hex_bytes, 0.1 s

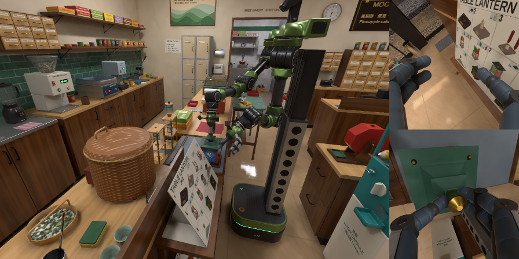R 115 507 1035, 8 96 27, 20 -28 94, 16, tips 0 -17 145, 12 16 146, -12 17 146. L 156 450 729, -45 44 -78, -61 49 62, 65, tips 0 41 145, 12 -40 146, -12 -40 146. Base. Camera 1611, 1 42 91, 100 -1 0

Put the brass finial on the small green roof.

80080080080B7B392AFD88008008008008008008008008008008008008008008007D8800800800800800800800800800800800800
